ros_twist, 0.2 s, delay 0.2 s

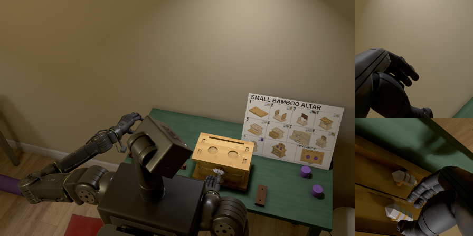R 440 -101 111, 99 -3 12, 12 37 -92, 27, tips 13 19 104, 18 59 105, 3 59 105, -11 60 102, -23 61 92. L 510 273 267, 66 -24 -71, -67 24 -70, 43, tips 12 -11 104, 18 -67 105, 3 -67 105, -10 -67 102, -24 -69 92. Base. Camera -415 -268 1342, 66 25 -70, 30 -95 -6

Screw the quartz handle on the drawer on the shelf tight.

right_twist: {linear: {x: 0.051, y: -0.002, z: -0.002}, angular: {x: -0.08, y: 0.00, z: -0.02}}
right_gripper: {position: 0.024}
right_thumb: {thumb_x: -0.001, thumb_y: 0.017, thumb_z: 0.000}
right_index: {index_x: 0.000, index_y: -0.018, index_z: 0.000}
right_middle: {middle_x: 0.000, middle_y: -0.020, middle_z: 0.000}
right_ring: {ring_x: 0.000, ring_y: -0.018, ring_z: 0.000}
right_little: {little_x: 0.000, little_y: -0.015, little_z: 0.000}
left_twist: {linear: {x: 0.000, y: 0.000, z: 0.000}, angular: {x: 0.00, y: 0.00, z: 0.00}}
left_gripper: {position: 0.043}
left_thumb: {thumb_x: 0.000, thumb_y: 0.000, thumb_z: 0.000}
left_index: {index_x: 0.000, index_y: 0.000, index_z: 0.000}
left_middle: {middle_x: 0.000, middle_y: 0.000, middle_z: 0.000}
left_ring: {ring_x: 0.000, ring_y: 0.000, ring_z: 0.000}
left_little: {little_x: 0.000, little_y: 0.000, little_z: 0.000}
cmd_vel: {linear: {x: 0.000, y: 0.000}, angular: {z: 0.00}}
